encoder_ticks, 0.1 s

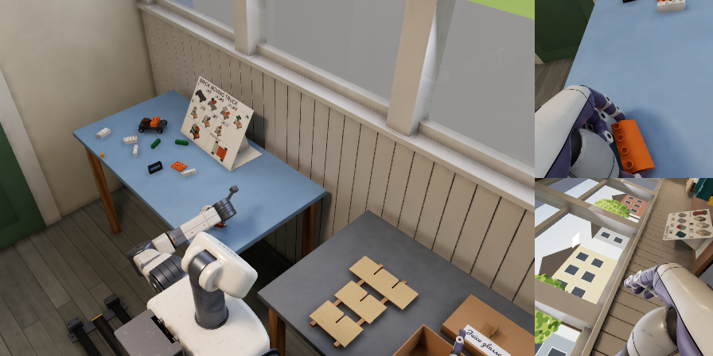R joints 1 28 22 137 -26 -53 140, 480 -470 367, 93 -1 36, -2 -100 1, 96, tips 15 -12 123, 21 106 124, 4 106 125, -13 107 122, -28 104 102. L joints 7 55 -2 101 14 -102 118, 466 588 17, 32 12 -94, 35 -94 0, 44, tips 15 -6 125, 15 -87 126, 7 -43 74, -10 -41 66, -22 -39 60. Torso joints 578. Base. Camera -283 -590 1410, 50 57 -65, 74 -67 -2
2063,2364,2295,3607,1749,1450,3646,96,15,-12,123,21,106,124,4,106,125,-13,107,122,-28,104,102,2123,2671,2024,3195,2208,883,3394,44,15,-6,125,15,-87,126,7,-43,74,-10,-41,66,-22,-39,60,578,0,0,2048

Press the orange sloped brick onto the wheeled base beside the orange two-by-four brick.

2063,2364,2295,3607,1749,1450,3646,96,15,-12,123,21,106,124,4,106,125,-13,107,122,-28,104,102,2122,2671,2025,3196,2207,883,3395,37,15,-10,125,15,-83,126,7,-44,74,-10,-41,66,-22,-40,59,578,0,0,2048
